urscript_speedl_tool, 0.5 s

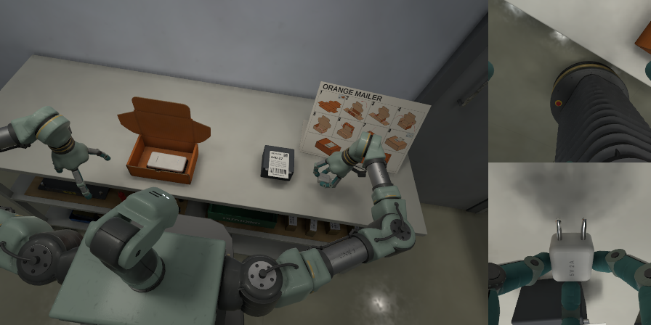R 373 877 530, -30 95 9, -71 -16 -69, 29, tips 0 -25 147, 24 15 147, -12 8 142. L -434 805 452, 0 100 0, 61 0 79, 142, tips 0 83 146, 71 -41 146, -70 -40 146. Base. Camera 1754, 8 84 54, 100 -9 0

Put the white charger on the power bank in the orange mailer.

speedl(in_tool([-0.179, 0.176, -0.057, -0.01, 0.01, -0.07]), a=5) # right
rq_move(231) # right
set_thumb([0.000, 0.000, 0.000]) # right
set_index([0.000, 0.000, 0.000]) # right
set_middle([-0.002, -0.003, 0.000]) # right
speedl(in_tool([0.000, 0.000, 0.000, 0.00, 0.00, 0.00]), a=5) # left
rq_move(0) # left
set_thumb([0.000, 0.000, 0.000]) # left
set_index([0.000, 0.000, 0.000]) # left
set_middle([0.000, 0.000, 0.000]) # left
set_base([0.000, 0.000, 0.000])
